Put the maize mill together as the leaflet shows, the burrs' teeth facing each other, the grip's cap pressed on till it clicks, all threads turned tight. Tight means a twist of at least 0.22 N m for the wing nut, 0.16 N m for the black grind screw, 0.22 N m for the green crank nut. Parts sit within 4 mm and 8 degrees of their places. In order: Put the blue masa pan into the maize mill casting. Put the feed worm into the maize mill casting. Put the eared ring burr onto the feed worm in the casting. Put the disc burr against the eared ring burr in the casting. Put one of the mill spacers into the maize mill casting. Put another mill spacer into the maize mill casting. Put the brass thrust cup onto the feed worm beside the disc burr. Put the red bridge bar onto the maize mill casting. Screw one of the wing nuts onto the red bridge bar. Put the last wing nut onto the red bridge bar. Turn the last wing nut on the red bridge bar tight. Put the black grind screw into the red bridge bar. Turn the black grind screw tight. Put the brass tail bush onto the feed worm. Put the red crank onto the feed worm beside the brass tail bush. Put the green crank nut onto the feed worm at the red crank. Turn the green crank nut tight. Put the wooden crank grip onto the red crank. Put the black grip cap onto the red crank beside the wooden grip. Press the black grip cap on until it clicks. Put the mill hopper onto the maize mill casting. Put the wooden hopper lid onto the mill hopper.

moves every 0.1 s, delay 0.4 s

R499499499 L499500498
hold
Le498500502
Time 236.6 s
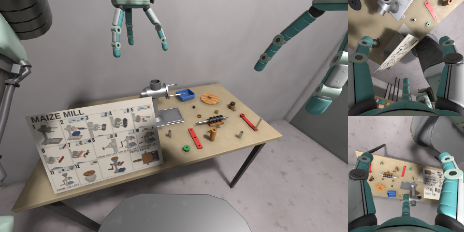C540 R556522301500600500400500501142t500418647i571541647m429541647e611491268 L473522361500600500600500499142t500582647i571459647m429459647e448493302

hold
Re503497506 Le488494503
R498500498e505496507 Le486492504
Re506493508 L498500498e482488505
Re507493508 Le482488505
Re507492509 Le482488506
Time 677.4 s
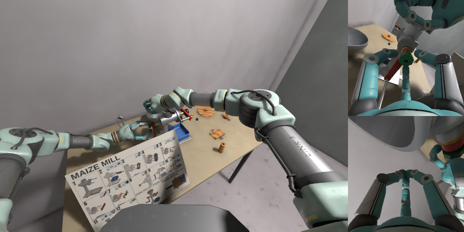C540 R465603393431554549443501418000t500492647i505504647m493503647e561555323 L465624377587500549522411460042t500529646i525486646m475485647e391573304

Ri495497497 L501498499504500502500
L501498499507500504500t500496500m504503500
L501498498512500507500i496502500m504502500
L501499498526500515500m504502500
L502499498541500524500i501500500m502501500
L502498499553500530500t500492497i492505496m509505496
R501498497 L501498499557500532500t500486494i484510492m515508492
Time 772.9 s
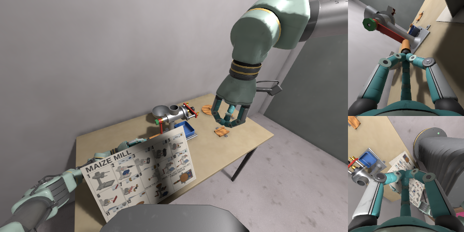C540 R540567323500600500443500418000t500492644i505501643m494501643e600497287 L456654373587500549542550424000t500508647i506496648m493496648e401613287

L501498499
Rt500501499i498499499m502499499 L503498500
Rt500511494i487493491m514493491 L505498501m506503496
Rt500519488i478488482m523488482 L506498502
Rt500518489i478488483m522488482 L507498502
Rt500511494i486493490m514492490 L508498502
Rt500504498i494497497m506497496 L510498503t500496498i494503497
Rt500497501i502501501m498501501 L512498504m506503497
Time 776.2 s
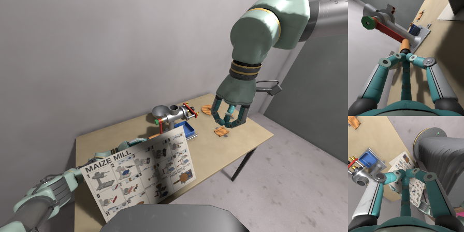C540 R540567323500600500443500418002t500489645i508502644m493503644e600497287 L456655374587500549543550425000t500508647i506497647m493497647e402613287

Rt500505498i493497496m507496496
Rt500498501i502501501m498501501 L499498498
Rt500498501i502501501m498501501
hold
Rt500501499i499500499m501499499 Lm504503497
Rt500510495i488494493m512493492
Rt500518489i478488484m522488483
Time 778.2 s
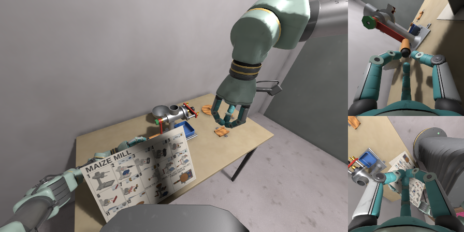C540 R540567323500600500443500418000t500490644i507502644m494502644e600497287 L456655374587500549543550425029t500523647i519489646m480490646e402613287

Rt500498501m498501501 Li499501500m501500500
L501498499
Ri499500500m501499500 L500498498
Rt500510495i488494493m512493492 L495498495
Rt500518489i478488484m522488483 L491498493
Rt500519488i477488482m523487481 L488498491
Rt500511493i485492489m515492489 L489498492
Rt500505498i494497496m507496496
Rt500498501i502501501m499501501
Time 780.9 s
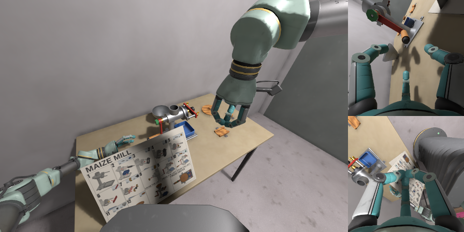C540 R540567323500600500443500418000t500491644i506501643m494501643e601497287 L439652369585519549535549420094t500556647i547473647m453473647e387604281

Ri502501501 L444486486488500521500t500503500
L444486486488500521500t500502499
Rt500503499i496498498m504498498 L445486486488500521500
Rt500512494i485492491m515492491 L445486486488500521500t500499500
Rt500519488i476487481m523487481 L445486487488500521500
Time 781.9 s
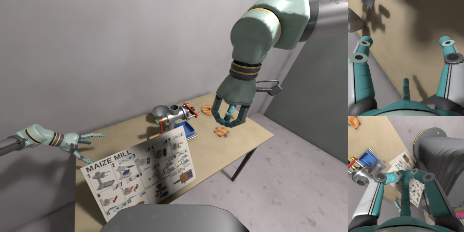C540 R540567323500600500443500418000t500492644i506501643m495501643e601497288 L390644357555578531509532406142t500582647i571459646m429459646e366569275

L446487487488500521500
Rt500503498i496498498m504498498 L446487487488500521500
Rt500512493i485492490m515492490 L447487487488500521500
Rt500520488i476488481m524487481 L454489488490500519500
Rt500515492i482491487m518490487 L465491491492500515500
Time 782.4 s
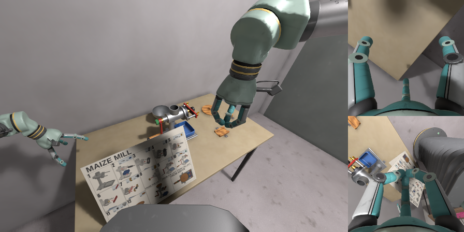C540 R540567323500600500443500418002t500489645i508502644m492502645e601497288 L365639351528595516502516401142t500582647i571459646m429459646e366560277

Rt500507497i490495494m510495494 L479493494495500509500
Rt500500499i499499499m501499499 L491496496
Rt500498501i502501501m498501501
hold
hold
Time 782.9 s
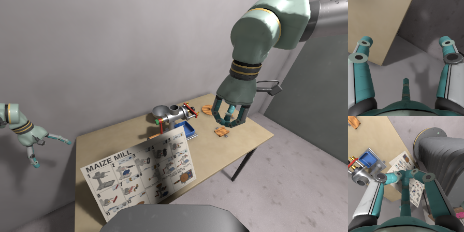C540 R540567323500600500443500418000t500492644i506501643m495502644e601497287 L344636347502600502499502400142t500582647i571459646m429459646e369556282

Rt500503498i496498498m504498498 L501498499
Rt500512493i485492490m515492490
Rt500520488i476487481m524487481
Rt500515491i481490486m519489485 B503495493
Rt500508496i490495493m511494493 B511485477
Rt500501500i498499499m502498499 B519472458
Rt500498501i502501501m498501501 B525462444
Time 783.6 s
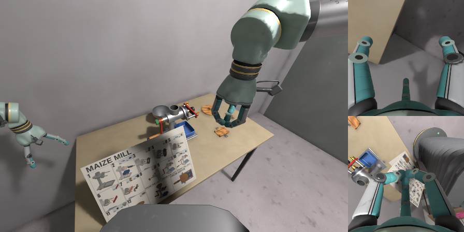C540 R540566323500600500443500418000t500491644i506501643m494502644e601497287 L342635346500600500499500400142t500582647i571459646m429459646e370556284

B527457437
Rt500499500 B527458438
Rt500502499i497499499m503498498 L500497495500500501500 B523464447
Rt500511494i486493491m514492491 B516475463
Rt500519488i477488482m523487481 B507488481
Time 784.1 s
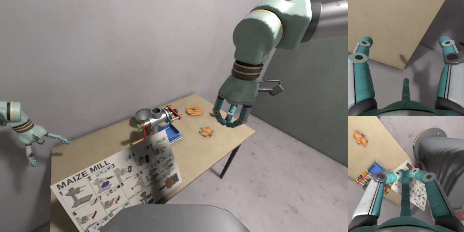C540 R542567324500600500443500418001t500490645i507502644m493502645e601498289 L344636348501600500499500400142t500582647i571459646m429459646e369556281

Rt500518489m522488483 B507494487
Rt500510494i487493490m514492490 B516491476
Rt500503498i495497497m505497497 L501501502 B528483458
Rt500498501i502501501m498501501 B537475443
Rt500498501i502501501 B542471437
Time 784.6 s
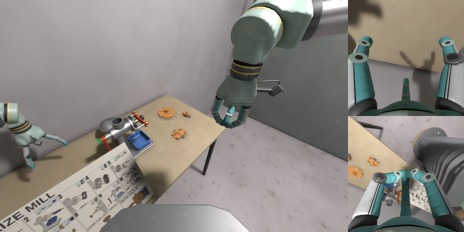C540 R539567321499600500443499418000t500492644i506501643m495501643e598497286 L340634345499600500499500400142t500582647i571459646m429459646e366556281

B542472439
Rt500503498i497498498m503498498 B535476448
Rt500512493i486492490m514492490 B524484464
Rt500519488i477487481m523487481 B510493483
Rt500514492i482491487m517490487
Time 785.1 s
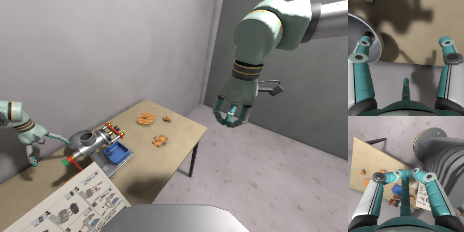C540 R542567324499600499443499418002t500489645i508502644m493502644e600498286 L344635347500600500499500400142t500582647i571459646m429459646e368556278

Rt500507496i491495494m509495494
Rt500501500i499500500m501499500
Rt500498501i502501502m498501502
Rt500498501
Rm499500500
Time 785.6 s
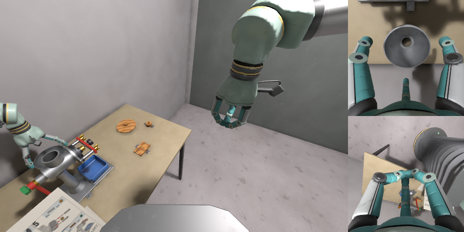C540 R539566321500600501443500418000t500492644i506501643m495501643e601497287 L341635345500600500499500400142t500582647i571459646m429459646e369556282

Rt500503499i496498498m504498498
Rt500512494i485492490m515492490
Rt500520488i476488481m524487481
Rt500515491i482491486m518490486
Rt500507496i490495494m510495494
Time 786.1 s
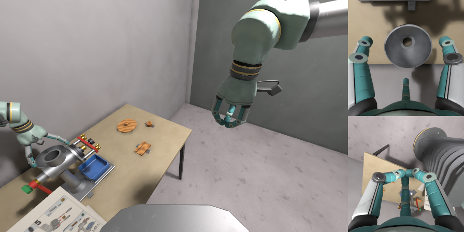C540 R540567323499600500443499418002t500489645i508502645m492502645e600497287 L342635346499600500499500400142t500582647i571459646m429459646e370556283

Rt500500499i499500499m501499499
R502499499t500498501i502501501m498501501 L502498499
hold
hold
Rt500505497i494497496m506497496 L500499498
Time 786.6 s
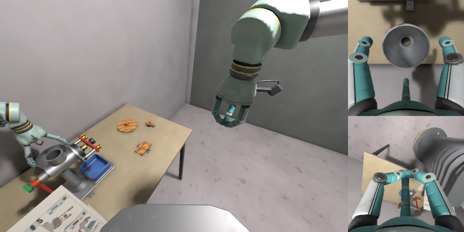C540 R540566323500600500443500418000t500491644i506501644m494501644e601497288 L343635347500600500499500400142t500582647i571459646m429459646e370556284

Rt500514492i483491488m517491488 L500499499
Rt500520487i476487480m524487480
Rt500513493i484492489m516491489
Rt500506497i492496495m508496495
Rt500499501i501501501m500500501
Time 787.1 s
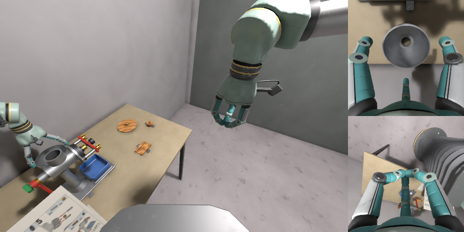C540 R540566323500600500443500418000t500490645i507502644m494502644e601497288 L342635346500600500499500400142t500582647i571459646m429459646e370556284

Rt500498501i502501501m498501501
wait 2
Rt500505497i494497496m506496496 L503498499
Rt500514492i483491489m517491488
Rt500520487i476487481m524486480
Rt500513493i484492489m516491488 L502497498
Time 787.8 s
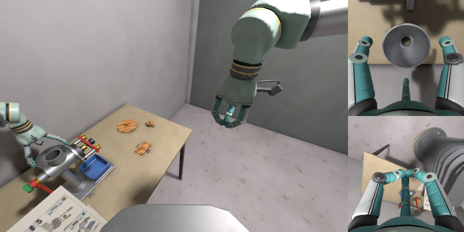C540 R540566323500600500443500418002t500489645i508503644m492503645e601497287 L342636347500600500499500400142t500582647i571459646m429459646e370556284

Rt500506497i492496496m508495495
Rt500499501i501501501m500500501
Rt500498501i502501501m498501501
hold
hold
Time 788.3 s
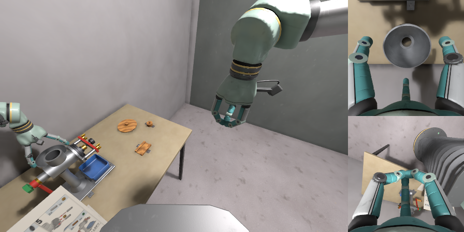C540 R540566323500600500443500418000t500491644i505501643m494501643e601497287 L342635347500600500499500400142t500582647i571459646m429459646e370556284

Rt500508496i491495495m510495494
Rt500516490i481490486m520489485
Rt500518489i478488483m522488483
Rt500511494i486493491m514492491
Rt500504498i495497497m506497497
Rt500498501i502501501m499501501
Ri502501501m499501501
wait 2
Rt500508495i490495493m510494493
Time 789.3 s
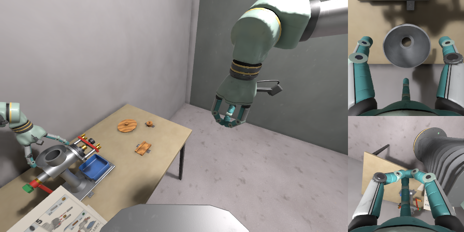C540 R540566323500600500443500418000t500491645i506502644m494501644e601497287 L342635347500600500499500400142t500582647i571459646m429459646e370556284

Rt500517490i480489485m520489484
Rt500518489i478488483m522488482
Rt500511494i486493491m514492490
Rt500503498i495497497m506497497 L501505498
Rt500498501i502501502m498501501 L500516498
Rt500498501i502501501 L500527498
L500532498500500499500
L500528498
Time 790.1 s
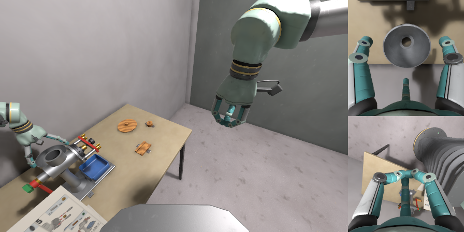C540 R540566323500600500443500418000t500491644i506501643m494501643e601497287 L342635347500600500499500400142t500582647i571459646m429459646e370556284

Rt500509495i489494493m512494493 L501521498
Rt500518489i479489484m521488484 L502512498
Rt500520488i476487481m524487481
Rt500512493i484492489m516491489
Rt500505497i492496496m508496495
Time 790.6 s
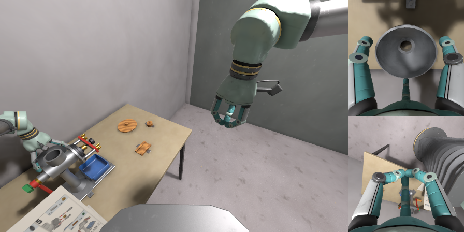C540 R540566323500600500443500418002t500489645i508502644m492502644e601497287 L342647346501600500499500400142t500582647i571459646m429459646e373563287

Rt500499500i501501500m499500500
Rt500498501i502501501m498501501
hold
Lt500498500i497502500m503502500
Rt500507496i492496495m508495495 Lt500489500i490506500m510506500
Rt500515491i482490487m519490486 Lt500488500i490506500m511506500
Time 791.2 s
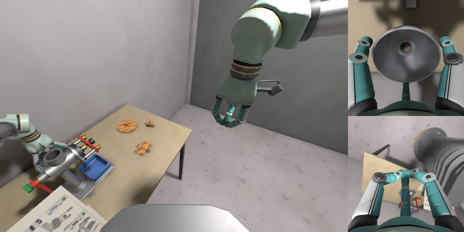C540 R540566323500600500443500418000t500490644i506501644m494502644e601497287 L342649346501600500499500400142t500582647i571459646m429459646e374566288

Rt500519488i477488482m523487481 Lt500495501i498501501m502501501
Rt500511494i486493491m515492490 Lt500494503i490506504m511506504
Rt500504498i494497497m506496496 Lt500484504i475514505m525515505
Rt500498501i502502501m498501501 Lt500475503i465521502m536522502
Rt500498501i502501501 Lt500475503i466519502
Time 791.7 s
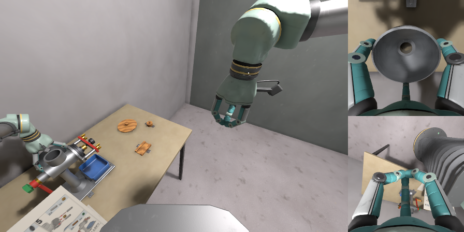C540 R540566323500600500443500418000t500491644i506501643m494501643e601497287 L342650346501600500499500400132t500574647i564463646m436463646e374566288

hold
Rt500502499i498499499m502498499
Rt500511494i487493491m513492491
Rt500519488i477488482m523487482
Rt500515491i481490487m519490486
Rt500508496i490495494m511495493
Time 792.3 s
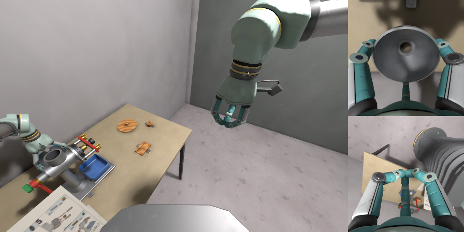C540 R540566323500600500443500418001t500490645i507502644m493502644e601497287 L342649346501600500499500400129t500573648i562463648m437463648e374566288

Rt500501500i498499500m503499499 L501496498
Rt500498501i502501501m499501501 L501485498
Ri502501501m499501501 L501470499
L501450499
Rt500504498i496498497m505498497 L502435498
Rt500513493i485492489m516492489 L502428498
Rt500520488i476487481m524487480 L502427497
Rt500513492i483491488m517491487 L502428498
Rt500506496i492496495m509495494 L503429498
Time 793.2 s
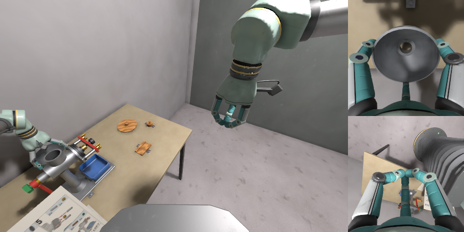C540 R540566323500600500443500418002t500489645i508502644m493502645e601497287 L342642346501600500499500400129t500573648i562463648m437463648e372561285

Rt500499500i500500501m501500500 L507430496500502500500
Rt500498501i502501502m498501501 L515433491500505500500
Rt500498501i502501501 L529443482500510500500
L542454474500514500500i468520501m534522501
Rt500508495i490495493m510494493 L551464468500517500500
